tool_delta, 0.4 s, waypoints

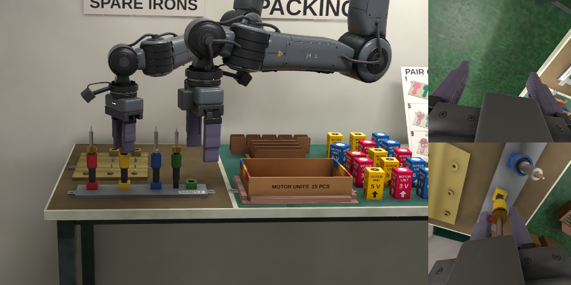R -207 408 1408, 0 100 0, 63 1 -78, 32. L -14 322 1113, 0 100 0, -33 0 94, 94. Base. Camera 528, 1 27 96, 100 -3 0

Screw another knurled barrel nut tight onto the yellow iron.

R500500500499499402500 L500500500
